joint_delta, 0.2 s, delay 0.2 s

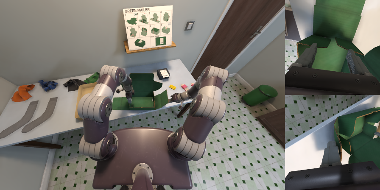R joints 27 47 26 95 65 40 -92, 425 -228 899, 17 57 -80, -13 82 56, 0. L joints -10 41 38 74 -1 29 -78, 471 116 883, -2 1 -100, 100 1 -2, 78. Torso joints 789. Base. Head 0 57. Camera 8 -2 1651, 54 0 -84, 0 -100 0

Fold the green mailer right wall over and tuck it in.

R396457488515544496573500 L503521499487513505481501 T499 B500500500 E501500
